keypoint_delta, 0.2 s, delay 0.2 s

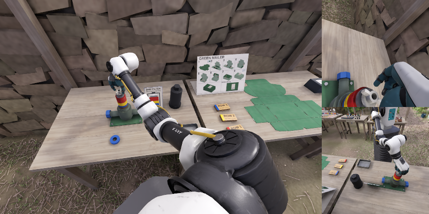R -243 492 576, 0 100 0, -90 0 45, 29, tips 15 16 124, 15 77 125, 6 43 74, -10 40 67, -21 39 60. Head -45 47. Camera 737, 0 74 67, 100 0 0

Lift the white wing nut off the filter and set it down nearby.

R500500500492500504507500496t500506500i500493500m500500500r500500500l500500500 E501500
